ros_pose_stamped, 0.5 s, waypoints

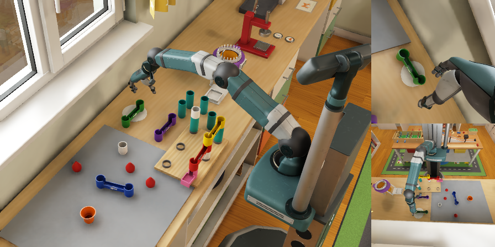R 790 -66 140, -14 -26 -96, 94 27 -21, 78, tips 15 0 125, 21 93 125, 4 93 126. Base. Camera -255 1246 1573, 38 -61 -70, -82 -57 5
pose: {position: {x: 0.7901, y: -0.0657, z: 0.1403}, orientation: {x: 0.585, y: 0.798, z: -0.147, w: 0.019}}
gripper: {position: 0.0778}
thumb: {thumb_x: 0.0148, thumb_y: 0.0001, thumb_z: 0.1247}
index: {index_x: 0.0207, index_y: 0.0930, index_z: 0.1254}
middle: {middle_x: 0.0036, middle_y: 0.0929, middle_z: 0.1255}
base: {forward: 0.0000, left: 0.0000, turn_left: 0.000}

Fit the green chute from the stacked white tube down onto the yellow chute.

pose: {position: {x: 0.8173, y: -0.0651, z: 0.1248}, orientation: {x: 0.564, y: 0.810, z: -0.155, w: 0.028}}
gripper: {position: 0.0784}
thumb: {thumb_x: 0.0149, thumb_y: 0.0002, thumb_z: 0.1247}
index: {index_x: 0.0206, index_y: 0.0930, index_z: 0.1253}
middle: {middle_x: 0.0037, middle_y: 0.0931, middle_z: 0.1255}
